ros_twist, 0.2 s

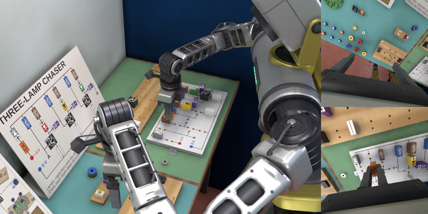R 335 -242 846, 0 0 -100, -25 -97 0, 15. L 408 206 1007, 0 0 -100, 0 -100 0, 110. Base. Camera 256 757 1704, 8 -77 -64, -99 -12 1

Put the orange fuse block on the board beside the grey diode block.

right_twist: {linear: {x: -0.021, y: 0.190, z: -0.004}, angular: {x: 0.00, y: 0.00, z: 0.00}}
right_gripper: {position: 0.000}
left_twist: {linear: {x: 0.000, y: 0.000, z: 0.000}, angular: {x: 0.00, y: 0.00, z: 0.00}}
left_gripper: {position: 0.110}
cmd_vel: {linear: {x: 0.000, y: 0.000}, angular: {z: 0.00}}
